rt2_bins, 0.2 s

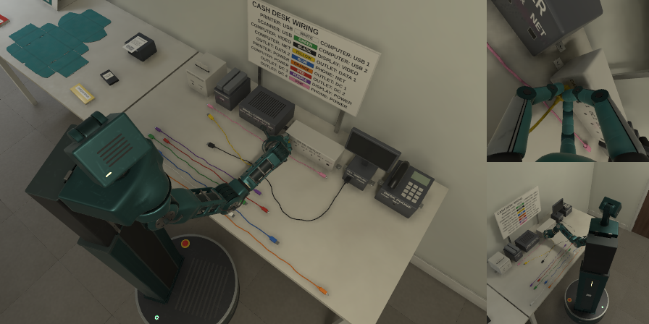R 347 581 55, 30 74 -60, 91 -5 41, 6, tips 0 -16 151, 0 0 142, -15 9 152. Base. Camera 440 -305 1292, -17 50 -85, 96 28 -3

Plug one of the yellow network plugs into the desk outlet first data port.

0 127 126 129 128 128 128 246 128 128 128 128 128 128 128 128 128 128 128 128
